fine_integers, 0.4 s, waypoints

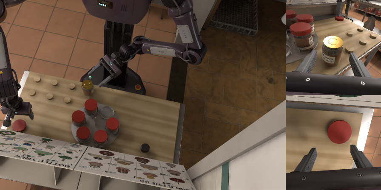R 546 -321 947, 0 0 -100, 15 -99 0, 74. L 293 -43 965, 71 -61 -34, -65 -76 0, 71. Base. Camera 948 137 2227, -44 4 -90, -16 98 13
54593,-32083,94652,31324,2343,-25,7433,29261,-4297,96465,21488,-7894,15042,7112,0,0,0

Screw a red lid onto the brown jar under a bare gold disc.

57421,-33580,93860,31383,-138,-10,7433,29305,-4290,96454,21472,-7891,15054,7112,-4,-4,0
